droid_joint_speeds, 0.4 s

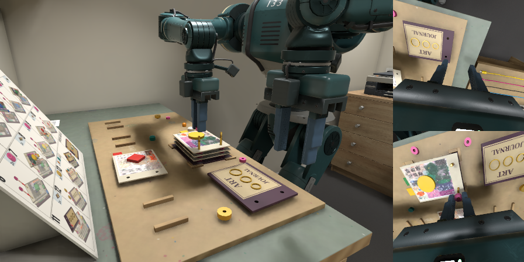R joints 89 -9 -98 75 -88 82 -96, 402 135 914, 0 0 -100, 0 100 0, 17. L joints 91 85 -95 116 -92 86 -149, 365 398 942, 0 0 -100, 1 100 0, 48. Torso joints 394. Base. Camera 664 649 1097, -42 -85 -32, -90 45 -1

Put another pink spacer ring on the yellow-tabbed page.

[-0.07, -0.01, -0.06, -0.03, -0.05, -0.06, -0.01, 0.90, 0.00, 0.00, 0.00, 0.00, 0.00, 0.00, 0.00, 0.56, 0.000, 0.000, 0.000, 0.000]
